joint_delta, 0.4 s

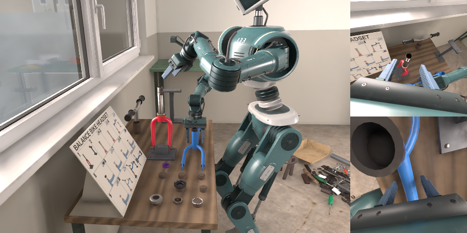R joints 24 34 -69 115 -145 85 -6, 285 -87 29, 2 10 -99, 97 -25 0, 62. L joints 85 40 -72 131 65 -71 -134, 416 15 400, 49 -52 -70, -72 -69 0, 60. Torso joints 393. Base. Camera 562 1264 662, -12 -93 -34, -99 14 -2

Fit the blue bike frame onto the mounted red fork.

R495497495484493485496500 L553535589443682532333500
